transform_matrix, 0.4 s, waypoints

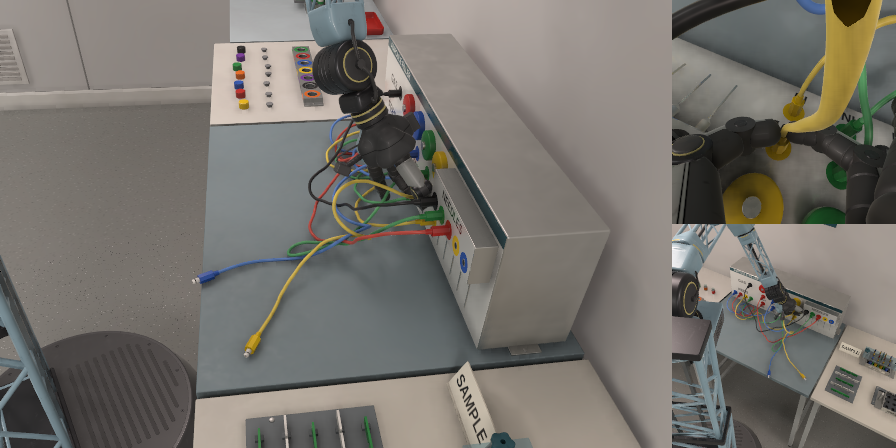R 646 -398 947, 35 -43 -83, 28 90 -34, 3, tips 0 -15 156, 30 112 167, 0 11 159, -30 112 168. Camera 36 -1026 1566, 44 65 -62, 84 -54 3
matrix: -0.895 0.282 0.346 0.646 0.117 0.896 -0.428 -0.398 -0.431 -0.342 -0.835 0.947; gripper: 0.003; thumb: 0.000 -0.015 0.156; index: 0.030 0.112 0.167; middle: 0.000 0.011 0.159; ring: -0.030 0.112 0.168

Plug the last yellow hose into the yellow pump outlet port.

matrix: -0.892 0.272 0.361 0.647 0.103 0.900 -0.424 -0.395 -0.440 -0.341 -0.831 0.948; gripper: 0.000; thumb: 0.000 -0.010 0.155; index: 0.030 0.099 0.174; middle: 0.000 0.003 0.156; ring: -0.030 0.103 0.173
